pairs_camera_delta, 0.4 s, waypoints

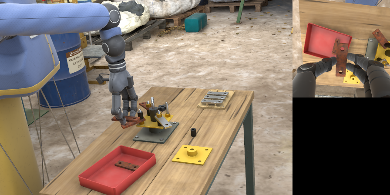R -74 68 1522, 13 92 38, 38 -40 84, 24, tips 0 -23 176, 15 24 178, -15 23 178. Base. Camera 816, -12 -92 -37

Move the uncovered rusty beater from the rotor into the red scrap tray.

position x=-42 y=+110 z=-37 rotation rx=+1.5 ry=+11.1 rz=+4.7 grip=-15 thumb thumb_x=+0 thumb_y=+18 thumb_z=-8 index index_x=+0 index_y=-16 index_z=-5 middle middle_x=+0 middle_y=-16 middle_z=-5 | base forward=+0 left=+0 turn_left=+0.0
